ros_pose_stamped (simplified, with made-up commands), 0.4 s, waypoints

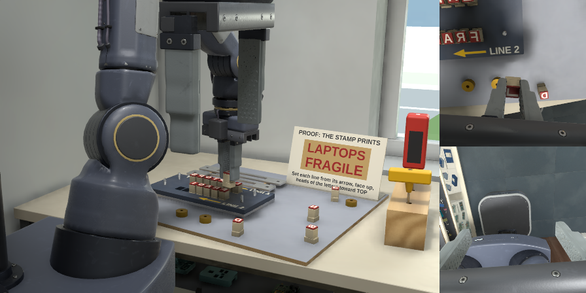R 364 -99 338, 0 0 -100, 0 -100 0, 110. L 111 485 107, 0 0 -100, 95 -31 0, 16. Base. Camera 553 -505 427, -41 88 -24, 90 43 1
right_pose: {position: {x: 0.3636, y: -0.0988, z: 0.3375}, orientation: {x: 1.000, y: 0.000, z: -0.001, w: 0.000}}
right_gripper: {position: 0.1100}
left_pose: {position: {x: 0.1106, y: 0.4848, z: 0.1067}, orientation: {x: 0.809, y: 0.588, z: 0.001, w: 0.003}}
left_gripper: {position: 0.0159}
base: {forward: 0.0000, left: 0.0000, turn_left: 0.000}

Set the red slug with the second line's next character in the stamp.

right_pose: {position: {x: 0.3637, y: -0.0987, z: 0.3375}, orientation: {x: 1.000, y: 0.000, z: -0.001, w: 0.000}}
left_pose: {position: {x: 0.0191, y: 0.5376, z: 0.1147}, orientation: {x: 0.449, y: 0.893, z: 0.000, w: 0.001}}
left_gripper: {position: 0.0069}
